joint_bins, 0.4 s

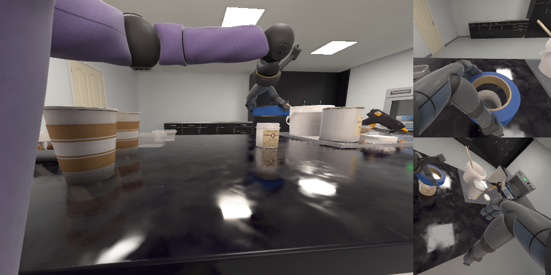R joints 132 18 -80 81 -98 97 -118, 571 -65 273, 0 0 -100, 100 0 0, 83, tips 17 -11 104, 26 92 107, 7 92 107. L joints 117 25 -99 78 54 -86 136, 733 209 122, 55 -20 -81, -33 -94 0, 83, tips 17 21 99, 26 -96 104, 7 -96 104. Torso joints 225. Camera 247 60 97, 75 64 -14, 65 -76 0

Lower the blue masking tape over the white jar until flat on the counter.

128 128 128 128 128 128 128 255 128 128 128 128 128 128 128 128 128 126 128 128 129 127 128 130 255 129 129 128 128 128 128 128 128 128 128
